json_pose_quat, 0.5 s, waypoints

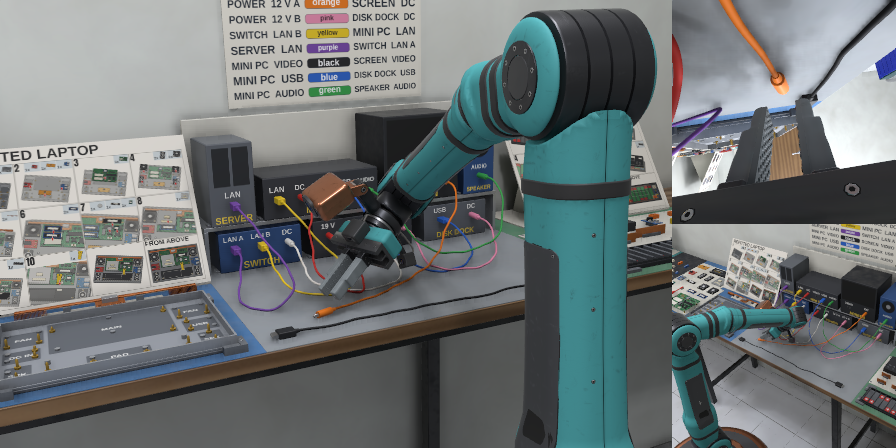R 540 50 41, -21 76 -61, -97 -26 0, 20. Camera -426 499 415, 88 -42 -24, -44 -90 -4
{"arm": {"position": [0.540, 0.050, 0.041], "rotation": [0.267, -0.712, 0.547, 0.350], "gripper": 0.020}}

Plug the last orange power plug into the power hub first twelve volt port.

{"arm": {"position": [0.537, 0.057, 0.015], "rotation": [0.284, -0.700, 0.538, 0.374]}}
